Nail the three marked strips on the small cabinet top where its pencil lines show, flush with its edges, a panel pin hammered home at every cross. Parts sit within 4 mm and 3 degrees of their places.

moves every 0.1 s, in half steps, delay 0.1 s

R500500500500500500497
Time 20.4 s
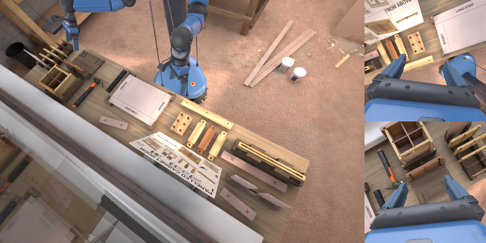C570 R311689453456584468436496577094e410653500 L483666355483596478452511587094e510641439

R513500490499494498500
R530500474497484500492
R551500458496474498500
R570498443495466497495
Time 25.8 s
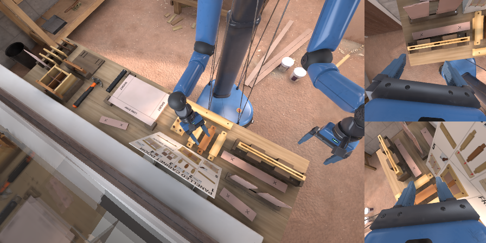C570 R515689293546574450418512444053e519653396 L619666274487596475437511577094e629640362

B518525506
B515521505
B512517504
B509513503
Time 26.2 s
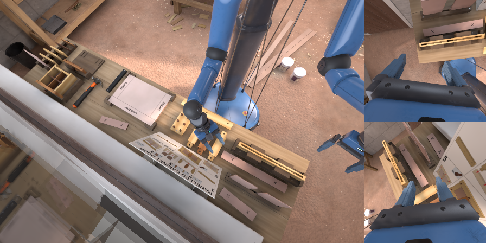C570 R530689284547574451419512442053e532653387 L634666267487596475435511575094e642640355

B506509503
B503504501
hold
hold
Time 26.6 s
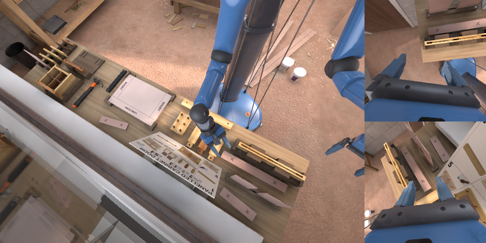C570 R535689281547574451420512441053e536653384 L639666264487596475435511575094e647640353

hold
hold
hold
hold
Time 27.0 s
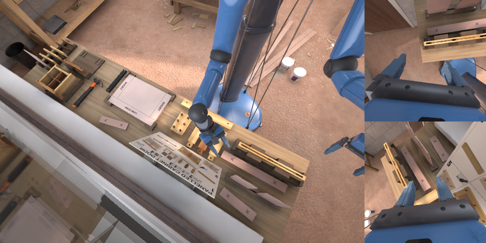C570 R534689282547573451420513441053e536653384 L638665265488596475435511575094e646640353

R500506500e500506500 L500506500e500506500
R498520501e500522500 L498520501e500522500
R498534501e500536500 L498534501e500536500
R500542500e500542500 L500542500e500542500
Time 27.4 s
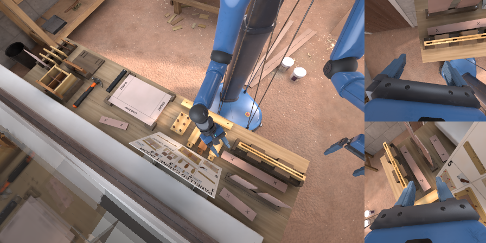C570 R535691281547574451420512441053e536655384 L639668265488596475435511575094e647643353

R502540499e500542500 L502540499e500542500
R502530499e500534500 L502530499e500534500
R500514500e500516500 L500512500e499516498
hold
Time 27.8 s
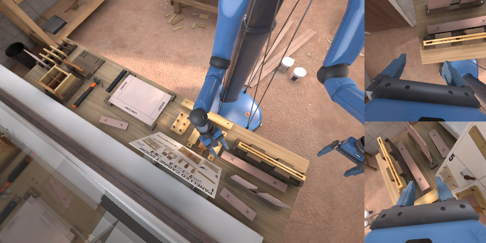C570 R535700281547573451420513441053e536664384 L639677264488596475435511575094e647651353

hold
hold
hold
R524504491499494498500
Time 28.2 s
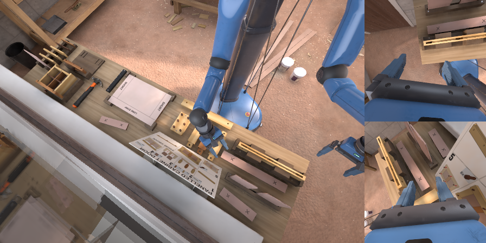C570 R535700281547573451420512441053e536664384 L638677265488596475435511575094e647652353

R548508480498486497500
R571512470496480495500
R586514463492476493500
R593516463492474493500
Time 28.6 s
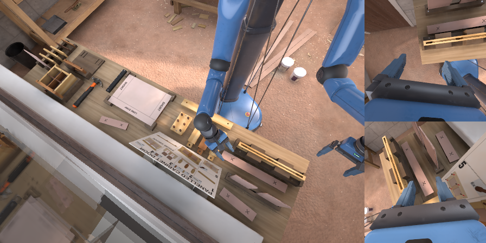C570 R544702277553572455426513434053e536663381 L638677265488596475435511575094e647652353

R594516462494472492500
R592514461494472492500
R582516466492476493500
R557524478495484497500
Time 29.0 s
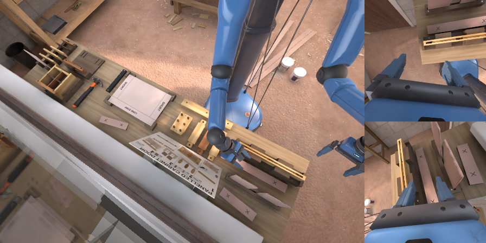C570 R565706269566566464442513419053e536661369 L638677265488596475435511575094e647652353

R528528491498492497500
R510518497
hold
hold
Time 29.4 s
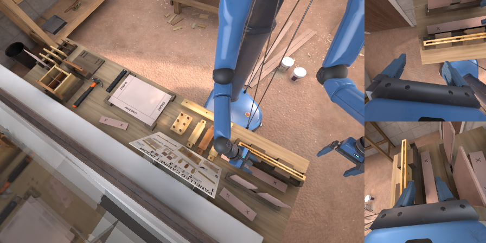C570 R573711265570564467449512415053e537659363 L639677264488596475435511575094e647652353

hold
hold
R499518498
R499536498501498502500
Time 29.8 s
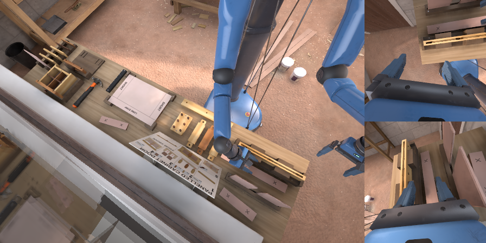C570 R573711265570564467449512415053e537659363 L638677265488596475435511575094e647652353

R499548498
R500552500 L500500500
R500544500
R500532500
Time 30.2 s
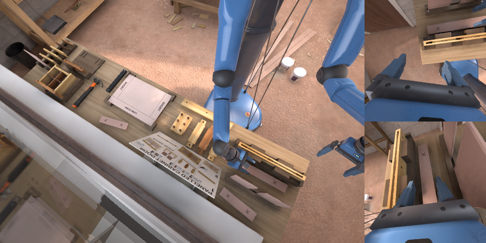C570 R573722265570564468450512414053e537658359 L638677264488596475435511575094e647652353

R500518503
hold
hold
R500498500
hold
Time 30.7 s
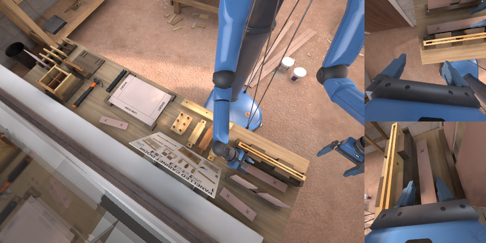C570 R573725265570564468450512415053e537657358 L638677265488596475435511575094e647652353

hold
R502516499500502500500
R502530499499502498500
R502532499
R500528500
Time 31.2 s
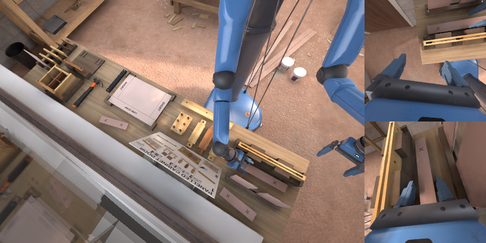C570 R573729265570564467449512415053e537656356 L639677265488596475435511575094e647652353

R498520497495500504500
R495514494491500507500
R494508492486500508500
R493506491486500508500
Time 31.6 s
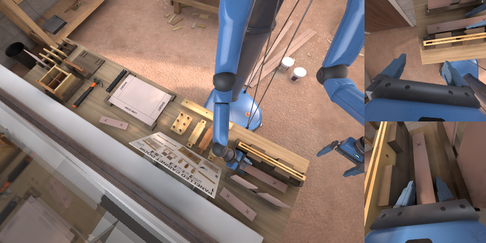C570 R573734264568564465449508414053e537655353 L638677264488596475435511575094e647652353

R495504494492500506500
hold
hold
R500498500500502500460
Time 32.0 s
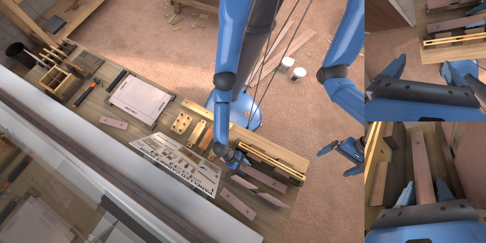C570 R572735263566565461449500414053e537656354 L638677265488596475435511575094e647652353

R500498500500502500460
R500500500500500500460
hold
R500498500500500500490
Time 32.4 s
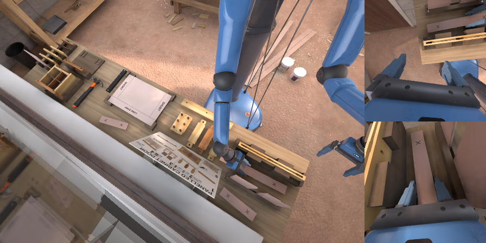C570 R572735263566565461448500414045e537656354 L638677265488596475435511575094e647652353

R500498500500500500490
R500496500499500498490
R500480500
R501462502
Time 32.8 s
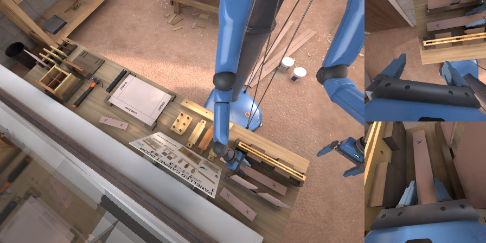C570 R572734263566564461448500414044e537656355 L638677264488596475435511575094e647652353

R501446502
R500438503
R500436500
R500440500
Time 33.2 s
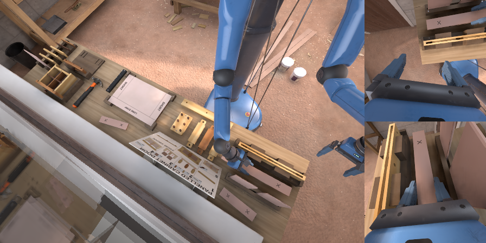C570 R572722263565564460448500414044e538659361 L638677265488596475435511575094e647652353

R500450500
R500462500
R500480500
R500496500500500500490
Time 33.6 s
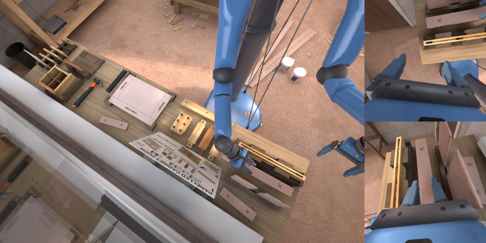C570 R572712263566564460448500414034e538660364 L638677264488596475435511575094e647652353

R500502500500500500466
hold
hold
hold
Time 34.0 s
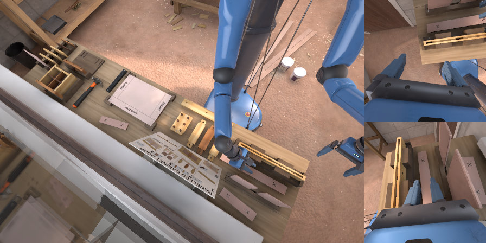C570 R572712263566564460448500414020e538660364 L638677264488596475435511575094e647652353

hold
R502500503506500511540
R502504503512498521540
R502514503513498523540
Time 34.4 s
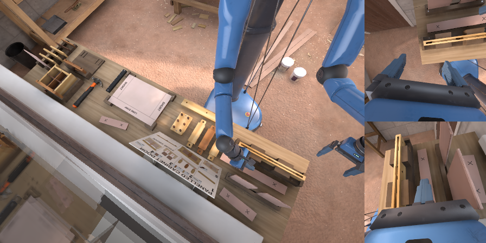C570 R572712263562569463449500414000e538660364 L638677265488596475435511575094e647652353

R501530504513500520540
R501546504508500514538
R501552502
R500546500
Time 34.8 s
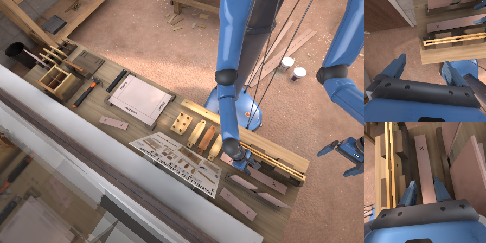C570 R572721264553579469449500414052e540659361 L639677264488596475435511575094e647652353

R500536500
R498520501
hold
hold
